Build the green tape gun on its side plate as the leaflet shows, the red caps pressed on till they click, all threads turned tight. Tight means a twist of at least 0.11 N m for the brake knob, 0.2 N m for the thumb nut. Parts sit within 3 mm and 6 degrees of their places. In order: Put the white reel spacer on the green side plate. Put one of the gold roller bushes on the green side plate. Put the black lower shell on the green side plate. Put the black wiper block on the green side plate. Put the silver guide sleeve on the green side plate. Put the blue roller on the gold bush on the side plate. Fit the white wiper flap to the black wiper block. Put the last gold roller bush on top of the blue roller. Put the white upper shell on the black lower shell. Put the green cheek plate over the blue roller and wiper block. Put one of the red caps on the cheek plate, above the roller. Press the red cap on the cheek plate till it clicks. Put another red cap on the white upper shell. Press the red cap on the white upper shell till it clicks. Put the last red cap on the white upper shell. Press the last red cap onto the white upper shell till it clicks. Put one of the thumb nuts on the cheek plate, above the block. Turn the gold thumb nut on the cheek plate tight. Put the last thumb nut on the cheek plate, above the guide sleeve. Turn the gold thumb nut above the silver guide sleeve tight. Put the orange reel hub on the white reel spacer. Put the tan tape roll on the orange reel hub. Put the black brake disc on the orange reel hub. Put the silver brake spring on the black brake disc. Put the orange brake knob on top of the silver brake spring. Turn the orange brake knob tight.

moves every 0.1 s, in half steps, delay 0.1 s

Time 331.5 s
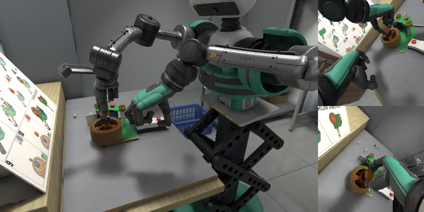C525 R452572406499600500466499594026t516526624i524567625m506567626r490543556l478542551e485517462 L489567370499600498600501496026t516481607i517425607m507456574r490459566l479461559e589522327

R500498500500438500500t499499500i500502500m500502500
R500498500500404500500t499498500i500503500m500503500e472466570
R502498502500388500500t499493500i500506500m500507499r500498504l500498503
R504500504500386500500m500507499l500499503
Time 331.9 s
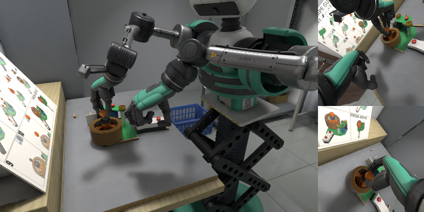C525 R452572406499600500423499564031t516524624i524570625m506570626r490543556l478542551e479514472 L489567370499600499600501496026t516481607i517425607m507456574r490459566l479461559e589522327

R504500502498386500500m500504500r500498507l500499503
R502500502498386500500i499501500l501498504
R500500502500388500500m500499500e483508605
R500500504500388498500r500500502l501499503
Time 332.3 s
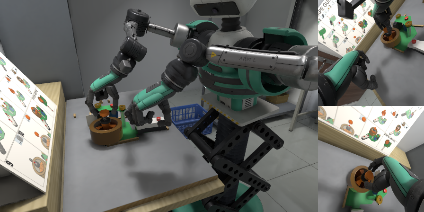C525 R452573406499600500403499474042t515519624i524575625m506576626r490541563l479539556e473512498 L489567370499600499600501496026t516481607i517425607m507456574r490459566l479461559e589522327

R500500502500392498500r500500502
R498500502498398498500l500500502e496530566
R498500502498404498500r500500502
R496498502498410498500l500500502
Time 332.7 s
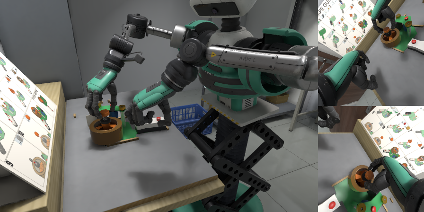C525 R453573407500600501449501414042t515518624i523575625m506575625r490541565l479539558e472518513 L489567370499600498600501496026t516481607i517425607m507456574r490459566l479461559e589522327

R496500502498412498500
R496502500498412498500
R496502500498410498500
R496502500500402498500
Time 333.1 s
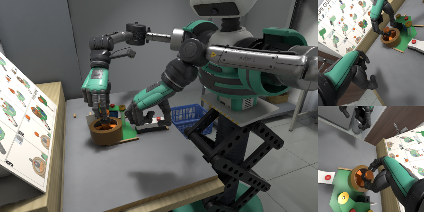C525 R452572407500600501503501400042t515518624i523575625m506575625r490541566l479539560e471526513 L489567370499600498600501496026t516481607i517425607m507456574r490459566l479461559e589522327

R496500500500392498500
R498500496500386498500
R500500496500386498500
R502500498500414498500
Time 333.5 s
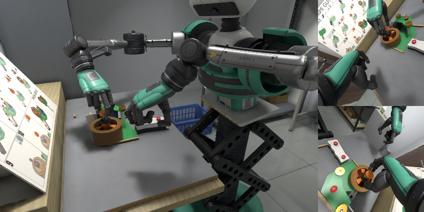C525 R451572406500600500580500441042t515518624i523575625m506575625r490541566l479539560e471534489 L489567370499600498600501496026t516481607i517425607m507456574r490459566l479461559e589522327

R504500498502460500500
R502498502502490502500
hold
hold
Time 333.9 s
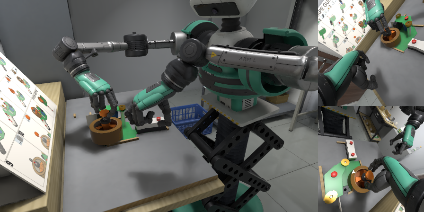C525 R452572406500600500590500456042t515518624i523575625m506575625r490541566l479539560e472534482 L489567370499600498600501496026t516481607i517425607m507456574r490459566l479461559e589522327

R500500498502504500500t500506500i500495500m500494500
R500500498500508500500t500512500i500489500m500488500e497494508
R500498502500512500500i500489500m500488500
R500498504500514500500t500502500i500499500m500499500
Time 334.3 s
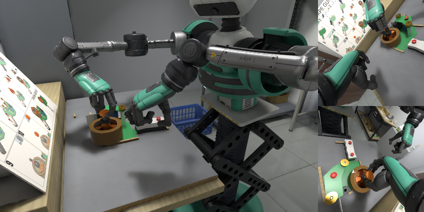C525 R451572406500600500588500453028t515526624i524569626m506568626r490541566l479539560e472533483 L489567370499600498600501496026t516481607i517425607m507456574r490459566l479461559e589522327

R498500504500518500500t500506498i499498499m500498498r500500498l500500498
R498500504500524500500t501513496i499495498m500495497r500500497
R500500504500548500500t501515495i499492497m500492496l501500497
R500498502500584500500t502516495i499489497m499489496r500500497e488496595
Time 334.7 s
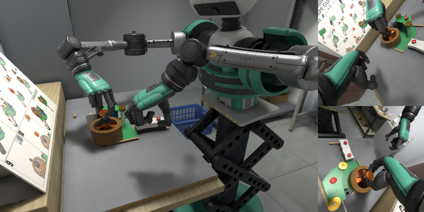C525 R452572406500600501579500439025t515529624i524568625m506569625r490541564l478539558e471534488 L489567370499600498600501496026t516481607i517425607m507456574r490459566l479461559e589522327

R502498504498606500500t502515496r500500497l501501497
R502496504498610500500e502472598
R502496502498604500500t501514496r499500497l500500498
R502496500498598500500r499500497l500500498
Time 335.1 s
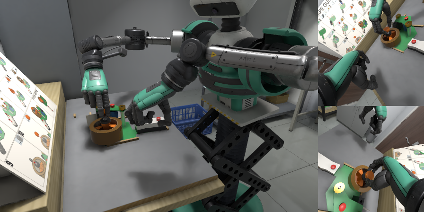C525 R452573407501600501517501401024t516529624i524568625m506569625r491541561l479540555e470531508 L489567370499600498600501496026t516481607i517425607m507456574r490459566l479461559e589522327

R502496500498592500500e510448527
R502496500498590500500r500501497l500501498
R502498502498592502500e503472488
R502498500500596502500
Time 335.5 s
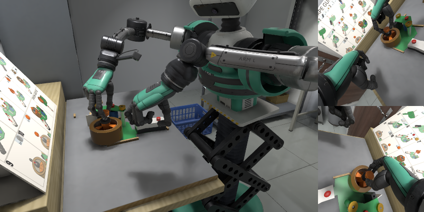C525 R452573407501600499444500417024t516529624i524568625m506568625r490541557l478541552e472520513 L489567370499600498600501496026t516481607i517425607m507456574r490459566l479461559e589522327

R502498498500604500500t500515496r500501499l500501499
R500496498500612500500
R500496498502614502500e508476402
R500496500502614502500e515478393
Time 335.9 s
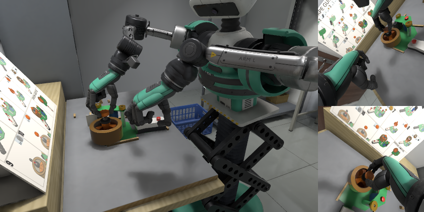C525 R452573406501600498402500482024t515528624i524567625m506567625r490542556l478542551e472516498 L489567370499600498600501496026t516481607i517425607m507456574r490459566l479461559e589522327

R500496500502614500500e523484390
R498500500502614500500
R498498500502612500500i499493498m500492498r500501499e533506398
R500500500502612500500
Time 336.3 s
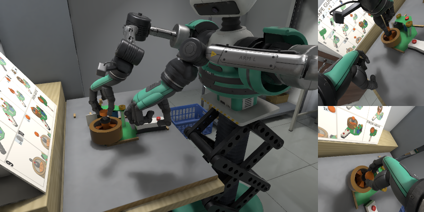C525 R452573406499600499421500562024t515527624i524566625m506567625r490542556l478542551e477516476 L489567370499600498600501496026t516481607i517425607m507456574r490459566l479461559e589522328

R500498502502612500500e542514409
R500498502502588500500e542500431
R500496500500544502500
hold
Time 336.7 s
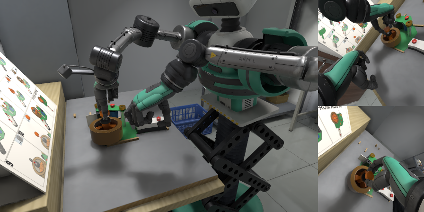C525 R452573406499600500470499595024t515528624i524566625m506567625r490543556l478542551e484517463 L489567370499600498600501496026t516481607i517425607m507456574r490459566l479461559e588522327

hold
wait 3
R500496502
hold
Rt502517495
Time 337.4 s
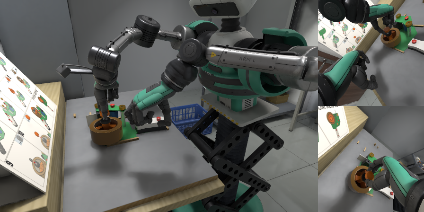C525 R452573406498600500471500596024t514528624i524566625m506567625r490543556l478542551e484517462 L489567370499600498600501496026t516481607i517425607m507456574r490459566l479461559e589522327

hold
R502496502
Rt502513497i499495499m500494498
R500496502500494500500t500504499i500498500m500498499
R500496502500488500500t500499500i500501500m500501500
R500496502500482500500i500501500m500501500e489504513
R500498502500470500500t500499500i500502500m500502500e480514522
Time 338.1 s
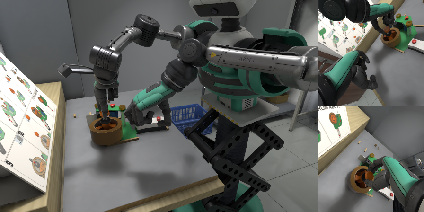C525 R452572406498600500465500594027t515525624i524567625m506568625r490543556l478542551e483517464 L489567370499600498600501496026t516481607i517425607m507456574r490459566l479461559e589522327

R502500500500438500500t499499500i500502500m500503500
R502500500500406500500t499494500i500506500m500506500r500499501l500499501e474464570
R502500500500390500500t499493500m500506500r500499502l500500503
R504498502500386500500i500505500r500498506l500499503
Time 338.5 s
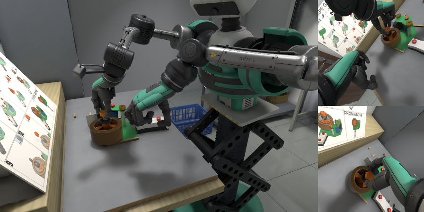C525 R452573406499600500430500571032t515524624i524570625m506571626r490543556l478541551e479515472 L489567370499600498600501496026t516481607i517425607m507456574r490459566l479461559e589522327

R504498502500386500500t501498500r500499504l501498506
R502498502500386500500
R500500502500386498500r500498503l500500503
R500500502498386498500r500498503l500500502e488524599
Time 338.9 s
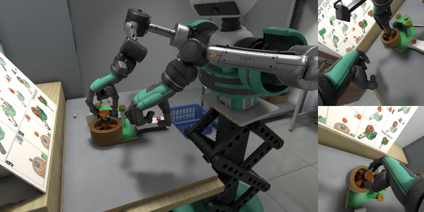C525 R452573406499600500400499494042t515518624i524575625m506575626r490541561l479539557e474512493 L489567370499600499600501496026t516481607i517425607m507456574r490459566l479461559e589522327

R500500502498390498500r500499503
R500500502498394498500r500500502e496534568
R498498502498400498500l501500501
R498498502498406498500r500501501
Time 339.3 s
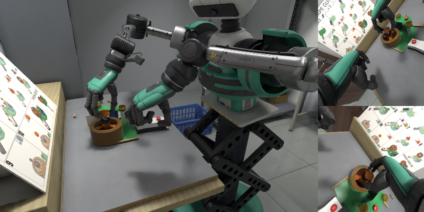C525 R453573407501600501436501423042t515519624i524575625m506575626r490539564l478539559e472518511 L489567370499600498600501496026t516481607i517425607m507456574r490459566l479461559e589523327

R496502502498410498500r500501501
R494500499498408498500
R496502500498406498500
R498502498500398498500
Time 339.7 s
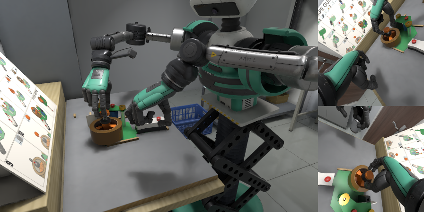C525 R452572407500600501509501400042t515519624i524575625m506575626r490540565l479539560e470530510 L489567370499600498600501496026t516481607i517425607m507456574r490459566l479461559e589522327

R498500498500390498500
R498500498500386498500
R500500498500390498500
R502498498500426498500
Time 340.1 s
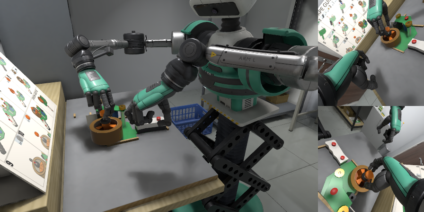C525 R451572407500600500571500430042t515519624i524575625m506576626r490540566l479539560e470534494 L489567370499600498600501496026t516481607i517425607m507456574r490459566l479461559e589522327

hold
hold
R500500502502500500500
Re502492498
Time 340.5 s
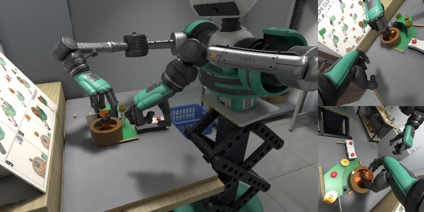C525 R452572406501600500590499456042t515519624i524575625m506576626r490540566l479539560e473534482 L489567370499600498600501496026t516481607i517425607m507456574r490459566l479461559e589522327

hold
hold
hold
hold
